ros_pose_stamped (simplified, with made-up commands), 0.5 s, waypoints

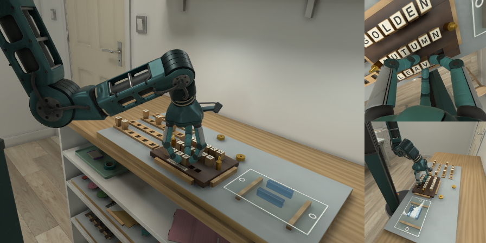R 202 -381 63, -5 -10 -99, -100 5 5, 25, tips 0 -23 153, 17 10 152, -18 10 152. Base. Camera -396 -437 402, 92 11 -37, 14 -99 6
pose: {position: {x: 0.2020, y: -0.3813, z: 0.0635}, orientation: {x: 0.690, y: -0.722, z: 0.019, w: 0.055}}
gripper: {position: 0.0253}
thumb: {thumb_x: 0.0000, thumb_y: -0.0226, thumb_z: 0.1526}
index: {index_x: 0.0171, index_y: 0.0099, index_z: 0.1519}
middle: {middle_x: -0.0179, middle_y: 0.0103, middle_z: 0.1524}
base: {forward: 0.0000, left: 0.0000, turn_left: 0.000}

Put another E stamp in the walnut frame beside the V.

pose: {position: {x: 0.2028, y: -0.3806, z: 0.0759}, orientation: {x: 0.689, y: -0.722, z: 0.019, w: 0.054}}
gripper: {position: 0.0288}
thumb: {thumb_x: 0.0000, thumb_y: -0.0228, thumb_z: 0.1525}
index: {index_x: 0.0195, index_y: 0.0116, index_z: 0.1519}
middle: {middle_x: -0.0195, middle_y: 0.0115, middle_z: 0.1524}
